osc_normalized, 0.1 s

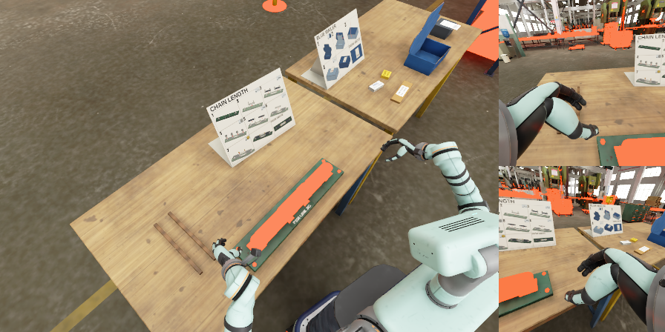R 471 -347 1051, 35 52 -78, 84 -55 1, 41, tips 13 12 105, 17 65 105, 4 66 106. L 469 346 1049, 36 -53 -76, -82 -57 0, 41, tips 12 -12 105, 18 -66 106, 4 -66 106. Base. Camera 169 466 1916, 50 -31 -81, -53 -85 0

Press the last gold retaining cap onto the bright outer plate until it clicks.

[-0.005, -0.005, -0.001, 0.006, -0.002, -0.007, -0.02, 0.000, 0.000, 0.000, 0.000, 0.000, 0.000, 0.000, 0.000, 0.000, 0.000, 0.000, 0.000, 0.000, 0.000, 0.000, -0.03, 0.000, 0.000, 0.000, 0.000, 0.000, 0.000, 0.000, 0.000, 0.000, 0.000, 0.000, 0.000]
